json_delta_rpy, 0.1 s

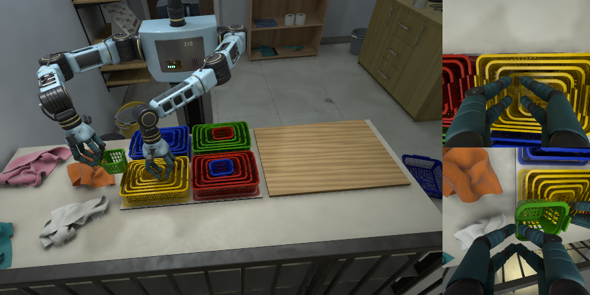R 562 -294 191, 20 20 -96, 1 98 21, 0, tips 19 -6 131, 19 8 131, -19 5 130, -19 -6 130. L 566 -85 105, 21 7 -97, -2 -100 -8, 12, tips 19 14 131, 19 -14 131, -19 -15 131, -19 15 131. Base. Camera 1191 114 806, -72 2 -70, 7 100 -5

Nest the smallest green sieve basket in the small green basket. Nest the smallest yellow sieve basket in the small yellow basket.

{"right": {"position": {"x": -0.3, "y": -0.3, "z": 0.0}}, "left": {"position": {"x": -0.4, "y": 2.5, "z": 5.3}, "rotation": {"roll": -0.8, "pitch": -0.1, "yaw": 0.0}}}
